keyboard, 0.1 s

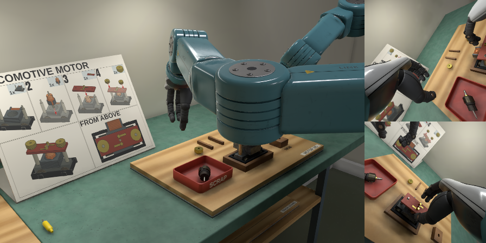R 189 354 888, -1 100 0, -69 -1 72, 43, tips 15 18 124, 24 76 126, 7 75 126. L -4 313 818, 0 100 0, 30 0 -95, 42, tips 15 -18 124, 24 -75 125, 7 -75 125. Base. Camera 472, 0 36 93, 100 -1 0

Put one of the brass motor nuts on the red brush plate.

R> d11 r9 w10 x1 L> d10 f6 w19 q6
